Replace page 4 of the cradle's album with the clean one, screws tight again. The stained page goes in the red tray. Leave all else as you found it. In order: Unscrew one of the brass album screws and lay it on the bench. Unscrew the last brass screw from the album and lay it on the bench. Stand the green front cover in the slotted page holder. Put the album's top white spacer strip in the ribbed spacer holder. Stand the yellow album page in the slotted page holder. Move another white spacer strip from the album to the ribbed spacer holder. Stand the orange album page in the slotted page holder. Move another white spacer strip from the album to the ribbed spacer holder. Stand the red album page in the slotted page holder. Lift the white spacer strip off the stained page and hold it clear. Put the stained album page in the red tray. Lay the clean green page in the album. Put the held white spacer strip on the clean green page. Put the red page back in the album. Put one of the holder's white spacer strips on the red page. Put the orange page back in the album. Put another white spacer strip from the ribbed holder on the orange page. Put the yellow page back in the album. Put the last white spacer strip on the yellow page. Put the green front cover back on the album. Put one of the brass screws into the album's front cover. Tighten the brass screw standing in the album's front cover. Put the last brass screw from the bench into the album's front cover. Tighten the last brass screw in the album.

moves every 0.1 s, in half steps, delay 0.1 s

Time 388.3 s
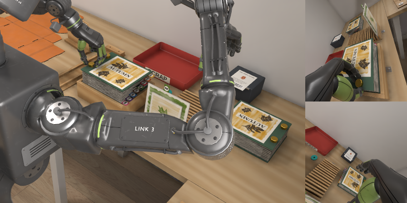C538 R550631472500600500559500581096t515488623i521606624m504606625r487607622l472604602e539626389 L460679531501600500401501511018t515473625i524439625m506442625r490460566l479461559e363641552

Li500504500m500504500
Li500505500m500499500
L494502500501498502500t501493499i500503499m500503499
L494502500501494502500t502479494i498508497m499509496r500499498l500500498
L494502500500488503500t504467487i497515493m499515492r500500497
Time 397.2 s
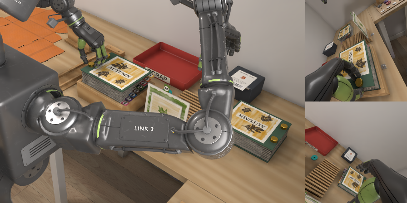C538 R550631472500600500559500581096t515488623i521606624m504606625r487607622l472604602e539626389 L460679531500600500415500553027t515474624i524432625m506433625r490460566l479461560e365630551

L499498498502598499500m501499500
L499498496502606499500
L500498497502606499500
L499498498500574500500
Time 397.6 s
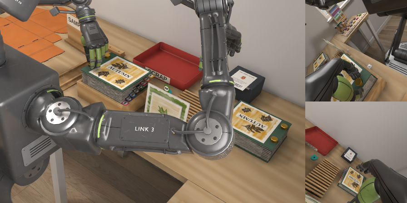C538 R550631472500600500559500581096t515488623i521606624m504606625r487607622l472604602e539626389 L460679531501600500466501594027t515474624i524432625m507432625r490460566l479461560e381638553

L497498500501532502500
Lm499500500
hold
Lt500498500i500502500m500502500
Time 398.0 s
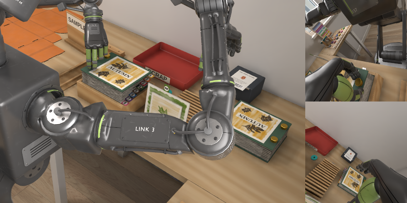C538 R550631472500600500559500581096t515488623i521606624m504606625r487607622l472604602e539626389 L460679531500600500480500598027t515474624i524432625m506432625r490460566l479461560e385638552

Lt500496500i500504500m500505500
L499498498502498499500t500496500i500504500
L499498498502496499500t500496500i500504500m500505500
L497498500500496500500t500496500i500505500m500505500
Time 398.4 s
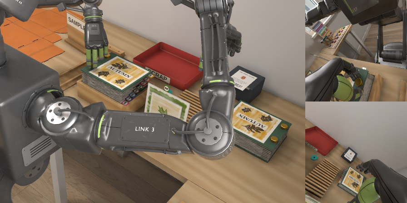C538 R550631472500600500559500581096t515488623i521606624m504606625r487607622l472604602e539626389 L460679531500600500478500598018t515469624i524436625m506437625r490460566l479461560e385638552

L497498500500496500500i500499500m500505500
L497498500500496500500t500496500i500499500m500501500
L497500500500486500500t500497499i499503499m500502499
L497500500500470500500t501493498i499506499m500504498r500499498l500499498e473492502
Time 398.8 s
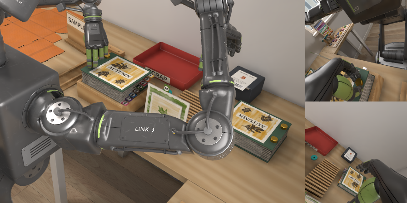C538 R550631472500600500559500581096t515488623i521606624m504606625r487607622l472604602e539626389 L460679531500600500473500596016t515468625i524436625m506439626r490460566l479461560e383638552

L496500501500444500500r500500497l501500497
L496500501500416500500t501492498l501500497
L496500501499402498500m500504498r500500497l501499497e419482497
L497500500499400498500t502490497i499505498m500505498r500500497l501500497
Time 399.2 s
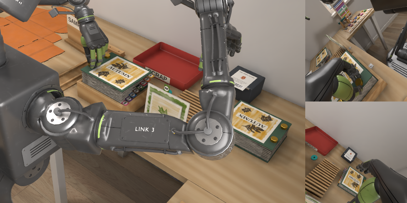C538 R550631472500600500559500581096t515488623i521606624m504606625r487607622l472604602e539626389 L460679531499600500427499568014t514467624i524438626m506439625r491460563l479461556e370635553

L496500498500406500500t502489496i499506498l500500498e446452488
L496500498500416500500r500500497l500500498
L496500498500422500500m499505498l500500498
L497500497499422498500t503489497r500499497l500499498e495458491
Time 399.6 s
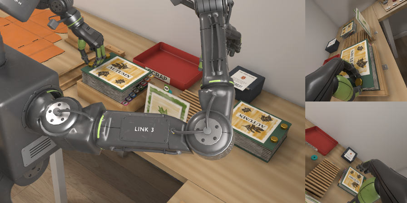C538 R550631472500600500559500581096t515488623i521606624m504606625r487607622l472604602e539626389 L460679531499600500401499511014t514467624i524438625m506440625r491460559l479460554e362626550

L497500497499422498500
L496500495500422500500
L496500495500414503500r499499499l500499499e551466496
L497500497498408501500
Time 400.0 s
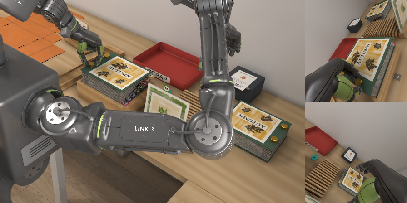C538 R550631472500600500559500581096t515488623i521606624m504606625r487607622l472604602e539626389 L459679531500600500416500446013t514467624i524438625m506440625r490459557l479459552e367618549

L497500497500402500500
L497500497501396502500i499507498r500499499l500499499e605466485
L497500497500394503500
L499500498500394503500e606480474
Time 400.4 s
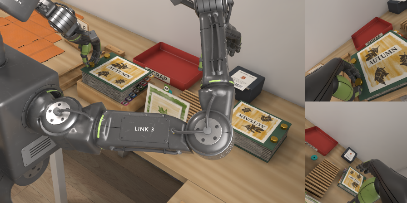C538 R550631472500600500559500581096t515488623i521606624m504606625r487607622l472604602e539626389 L459679530500600500466500406013t514467624i524438625m506441625r490458556l478458551e387612546

L499500498500394503500e601484468
L496500498500396503500e587470458
L496500498498394501500e575462450
L497500500498394501500
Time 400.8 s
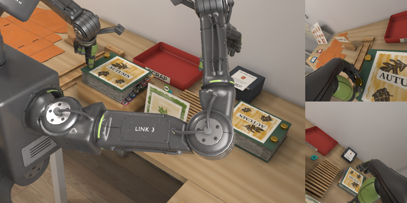C538 R551631472500600500559500581096t515488623i521606624m504606625r487607622l472604602e539626389 L459679530501600500540500409013t514467624i524438625m506441624r490458556l478458551e405606538

L497500500498394501500e554490465
L497500500498402501500e547488466
L497500500498438501500
L497500500498476501500t505488496m500502499r500499500
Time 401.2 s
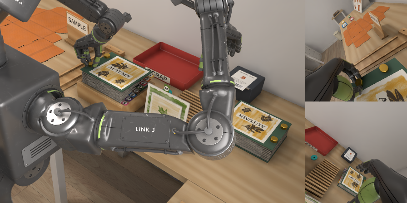C538 R551631472500600500559500581096t515488623i521606624m504606625r487607622l472604602e539626389 L460679530500600501588500452013t514468624i524439625m506442624r490458556l478458551e413604532

hold
hold
L497498500500500500500
hold
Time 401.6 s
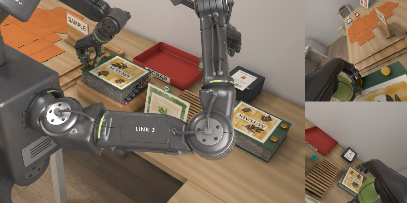C538 R550631472500600500559500581096t515488623i521606624m504606625r487607622l472604602e539626389 L460679530501600501588500453013t515468624i524439625m506442624r490457556l478458551e413604532

hold
hold
L497500500497502500500t504489498i499505499m500501500
L497500500496506501500t502495499i499502500
L497500500497520503500t500501500i500499500m500499500
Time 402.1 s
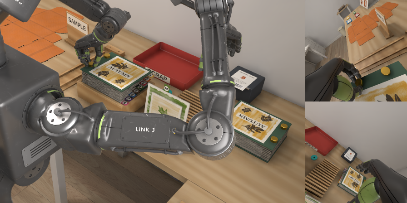C538 R550631472500600500559500581096t515488623i521606624m504606625r487607622l472604602e539626389 L460679530501600501587500451014t514468624i524439625m506441625r490457556l478458551e413604532

L497500500498538501500t500503500i500497500m500497500
L496500498498566501500t500504500i500495500m500495500
L497500497498592501500
L496500495500604500500t499503500e451480513
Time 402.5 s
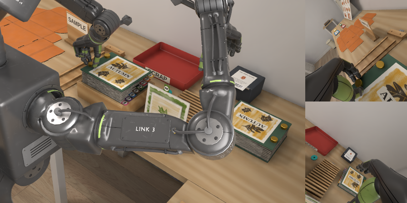C538 R550631472500600500559500581096t515488623i521606624m504606625r487607622l472604602e539626389 L460679531500600500557500418021t515472624i524434625m506437625r490457556l478458551e408602534

L496500495500604500500
L497500497500604500500
L502500499499604498500t498502500i501504499e418504530
L506500498499606498500i501506499
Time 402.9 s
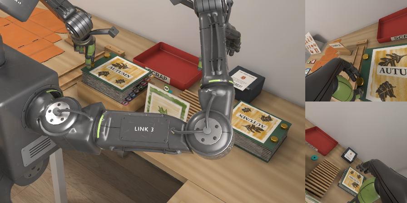C538 R550631472500600500559500581096t515488623i521606624m504606625r487607622l472604602e539626389 L457679531499600500485500401026t515474624i521429626m506436625r490457556l478458551e392600539

L510500494499608498500i503507499
L518500490497608497500i504507498e404534528
L521498485496608495500i506508498e410534520
L523498478496600495500t500499500e431528511
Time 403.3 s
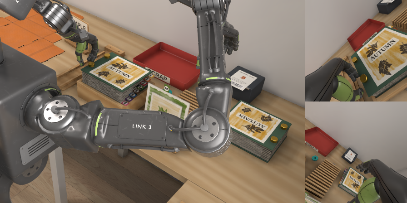C538 R549631473500600500559500581096t515488623i521606624m504606625r487607622l472604602e539626389 L456679535498600502423500437025t514474624i518434624m505436625r490457556l478458551e371606544

L524500470495590497500i507505499e453520506
L515502480500580500500t501499500i504500500m500497500r500501501l500501501
L502498499499574498500i502500500
L495498507497570497500i500497501m500498500e477566522
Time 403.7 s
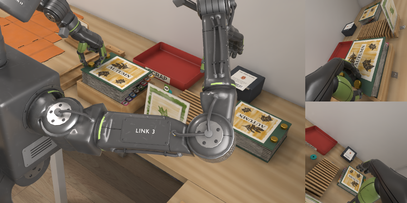C538 R551631471500600500559500581096t515488623i521606624m504606625r487607622l472604602e539626388 L460679530499600501400499499024t514474624i526436624m505434625r490458557l478459552e364611546

L496498508499572498500t501498500i499497501r500500502l500500501e493590529
L497500505500578500500t501500500i498497501m500499500r500502503l501501504e509602529
L501498502500582500500m501499501r500501506l500501503e528594524
L502498499500590500500l501502504
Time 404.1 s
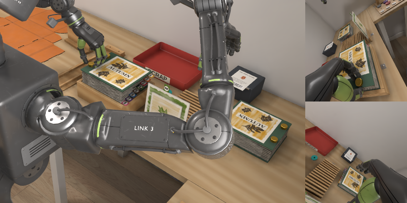C538 R550631472500600500559500581096t515488623i521606624m504606625r487607622l472604602e539626389 L460679531499600500415500553026t515474624i524433625m506433625r490460562l478460555e365630552

L500498497502598499500r500500504l501502503
L499498498502604499500i500499500m500499500l501501503
L499498498502604499500r500500502e590512498
L499498498500574500500
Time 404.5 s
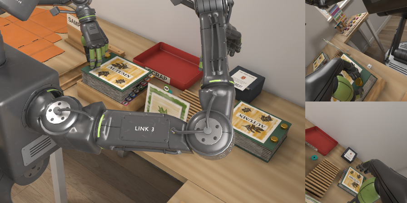C538 R550631472500600500559500581096t515488623i521606624m504606625r487607622l472604602e539626389 L460679531500600500465500594027t515474624i524432625m506432625r490460565l479461558e381637553

L497498500500534500500l500500501
Lr500500501l500500501
hold
L497498500
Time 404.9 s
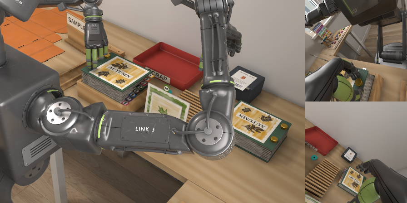C538 R550631472500600500559500581096t515488623i521606624m504606625r487607622l472604602e539626389 L460679531500600499480501598027t515474624i524432625m506432625r490460566l479461559e385637552

hold
hold
L500500500
hold
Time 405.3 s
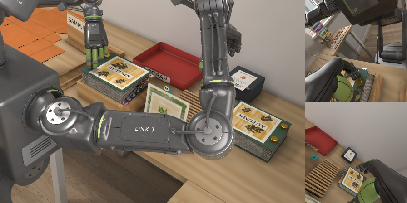C538 R550631472500600500559500581096t515488623i521606624m504606625r487607622l472604602e539626389 L460679531500600500480500598027t515474624i524432625m506432625r490460566l479461559e385637552

hold
hold
L496498498502498499500t500496500i500504500m500505500
hold
L497498500500496500500i500504500m500505500
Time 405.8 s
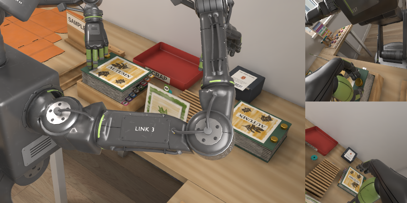C538 R550631472500600500559500581096t515488623i521606624m504606625r487607622l472604602e539626389 L460679531500600500479500598021t515471624i524435625m506436625r490460566l479461559e385637552

L497498500t500497500i500504500m500505500
L497498500500496500500i500504500m500505500
L497498500500494500500t500497500i500499500m500505500
L497498500500482500500t500501500i499501500m500501499
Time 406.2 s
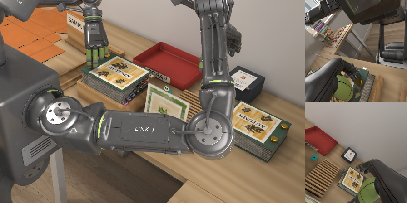C538 R550631472500600500559500581096t515488623i521606624m504606625r487607622l472604602e539626389 L460679531500600500475500597016t515469624i524437626m506440626r490460566l479461559e384637552

L496500501500464500500t500495499i499503499m500502498r500500499
L496500501500434500500t501492498i499505499m500504498r500500497l501500497e442488502
L496500501500410500500t500494499
L496500501500400500500t501494498r500500497
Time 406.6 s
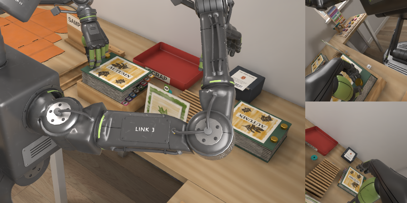C538 R550631472500600500559500581096t515488623i521606624m504606625r487607622l472604602e539627389 L460679531499600500429499570014t514468624i524438625m506440625r491460563l479461557e373635553

L497500500500402500500t502492498i499505499m500505498r500500497l500500497e433460491
L497500497500410497500t502490497
L497500497500418497500t502489497r499500497
L497500497499422498500i499505498r499500497l500499498e488458489
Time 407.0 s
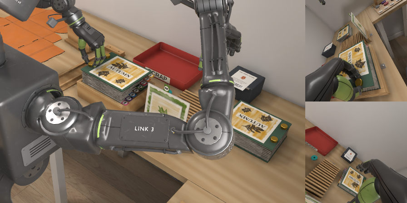C538 R550631472500600500559500581096t515488623i521606624m504606625r487607622l472604602e539626389 L460679531500600501402500521014t514468624i524439625m507441625r490460560l479461554e362627551

L497500497498422501500t503489497
L496500495498422501500r500499497l500499498e519456492
L496500495500418500500
L496500495500412500500
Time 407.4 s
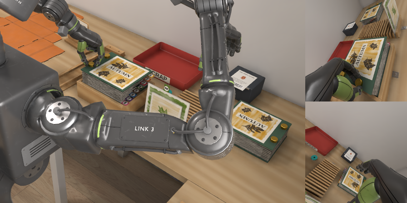C538 R550631472500600500559500581096t515488623i521606624m504606625r487607622l472604602e539626389 L460679531500600500410500456014t514468624i524438625m507440625r490459557l478460552e365618549

L497500497498406501500t504490497m499506498r500499499l500499499e577466493
L499500496500400503500
L499500496501396502500
L497500497501394502500m500505498r500499499l500499500e606474477
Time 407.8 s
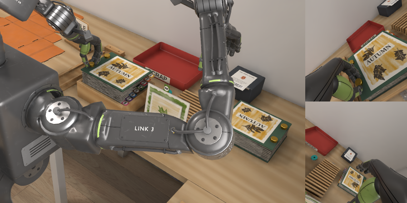C538 R550631472500600500559500581096t515488623i521606624m504606625r487607622l472604602e539626389 L460679530500600500454500411013t515468624i524438625m506441625r490458556l478459551e383612547

L499500498498396501500
L499500498500396503500e595488467
L497500497500396503500e587464451
L499500498500394503500e577462449
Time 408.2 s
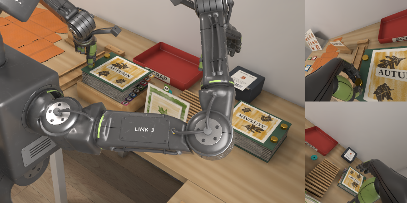C538 R550631472500600500559500581096t515488623i521606624m504606625r487607622l472604602e539626389 L460679530501600500537500407013t515468624i524438625m506442625r490457556l478458551e402606539

L500500500498394501500
L499500498498396501500e554496468
L499500498498410501500
L499500498498450501500e523500484
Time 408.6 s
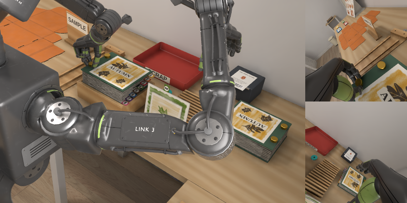C538 R550631472500600500559500581096t515488623i521606624m504606625r487607622l472604602e539626389 L460679530500600501587500450013t515468624i524439625m506442625r490457556l478458551e413604533

L499500498498484501500
hold
hold
L499500498498502501500t502493498i499503499m500502499
L500500500498506501500t500499500i500501500m500501500
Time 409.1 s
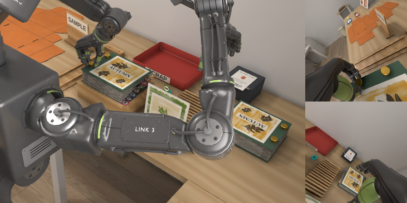C538 R550631472500600500559500581096t515488623i521606624m504606625r487607622l472604602e539626389 L460679530500600501588500453013t515468624i524439625m506442625r490457556l478458551e414604532

L499500498497520500500t500502500i500498500m500498500
L499500498499538498500t500504500i500496500m500496500
L499500498500566500500t500505500i500496500m500495500
L496500498500590500500t500504500m500497500
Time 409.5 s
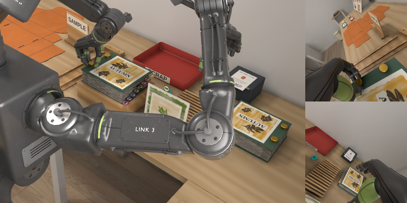C538 R550631472500600500559500581096t515488623i521606624m504606625r487607622l472604602e539626389 L460679531500600500577500436018t515470624i524436625m506439625r490457556l478458551e411603532

L495498497500602500500i500499500e449480517
L495498497500604500500t499503500
L497500497500604500500t498503500i500503499
L503500497500604500500t499501500e419502528
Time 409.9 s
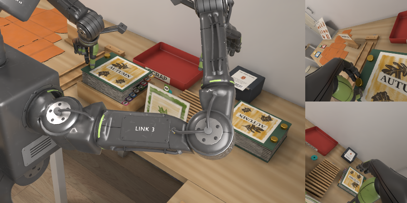C538 R550631472500600500559500581096t515488623i521606624m504606625r487607622l472604602e539626389 L458679531499600500504500400027t516474624i522429626m506436625r490457556l478458551e398600537

L507498496499606498500i501507499
L512498493497608497500t499502501i503502499m500496500r500502510l501503509e401522531
L518498490497610497500t500497500i504503499m500498500l501503508e401532528
L521498485497608497500t500492499i505505499m500501499r500501505l501501504e410538523
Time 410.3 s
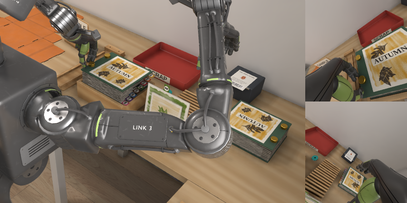C538 R549630473500600500559500581096t515488623i521606624m504606625r487607622l472604602e539626389 L456679533497600501435499424028t516474624i517429625m505435625r490460563l479461557e376604543

L525498479498600494500t500489497i506506499m501504498r500500497l501499498e431532514
L525500471496590495500m501503499r500500497e453520506
L522502464493586498500t499506502i507497502m501495502r500500502l500500502e471522506
L508500491497576500500t499509503l500501503e469538513
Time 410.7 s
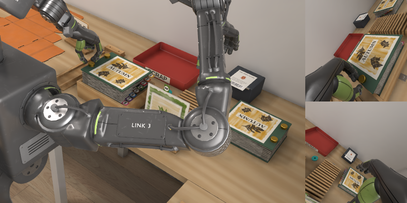C538 R551631471499600500559500580096t515488623i521606624m504606625r487607622l472604602e539627388 L460679530498600501402499479019t514470623i523434624m506437624r490459562l479460556e366608545

L500498506497572497500t501506502e475568523
L495500510499570498500r500500502l500500502e490590529
L494500508499576498500t500502500e508598528
L498500504500582500500t500499500e525594523
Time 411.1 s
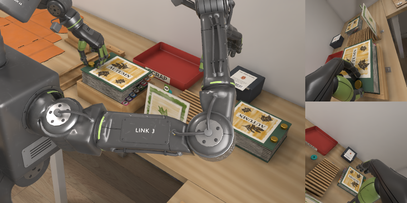C538 R550631472500600500559500581096t515488623i521606624m504606625r487607622l472604602e539626389 L460679531500600500405500532029t515476625i524432625m506432626r490459566l479461560e363625550

L500500500500590500500
L500500497500598500500
L499498496500604500500i500501500
L499498498500604500500e590512498
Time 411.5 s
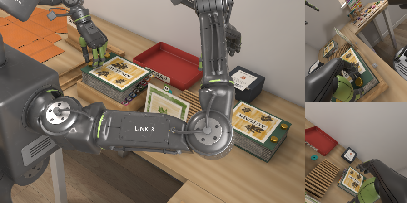C538 R550631472500600500559500581096t515488623i521606624m504606625r487607622l472604602e539626389 L460679531500600500440500580028t515474625i524432625m506433625r490459566l479461560e376636553

L497498500502574499500
L497498500502534499500
hold
hold
